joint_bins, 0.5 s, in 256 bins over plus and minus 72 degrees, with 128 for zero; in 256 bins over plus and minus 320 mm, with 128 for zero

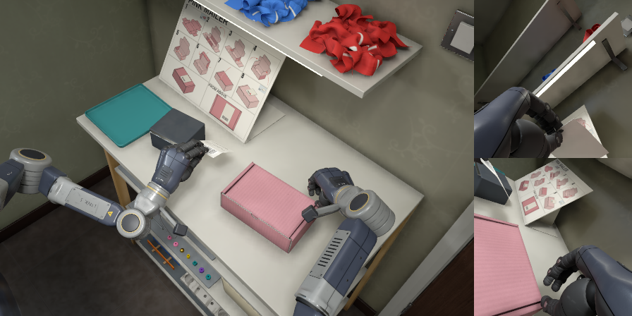R joints 31 72 -47 48 85 -70 -50, 690 -196 120, 16 20 -97, 59 76 26, 12, tips 15 33 124, 24 60 125, 6 60 125, -10 40 66, -21 39 60. L joints 35 54 -105 99 -62 -81 102, 583 83 160, 96 9 -26, -26 -3 -97, 0, tips 15 -42 123, 23 -53 125, 7 -52 125, -10 -42 56, -22 -42 51. Torso joints 463. Base. Camera 105 -400 925, 52 40 -76, 65 -76 4

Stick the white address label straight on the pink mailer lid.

128 128 128 128 128 128 128 33 128 128 128 128 128 128 128 128 128 128 128 128 128 128 128 73 129 153 91 135 121 127 0 128 128 128 128 128 128 128 128 128 128 128 128 128 128 128 128 128 128 128
